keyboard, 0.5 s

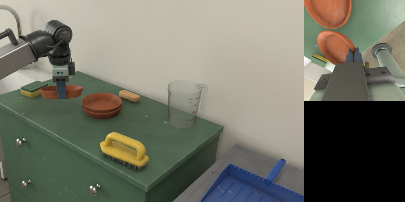R -279 479 1039, -4 99 15, 24 15 -96, 7. Camera 591, 2 43 90, 100 -6 0

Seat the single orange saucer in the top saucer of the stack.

> d91 r4 w31 e16 x7
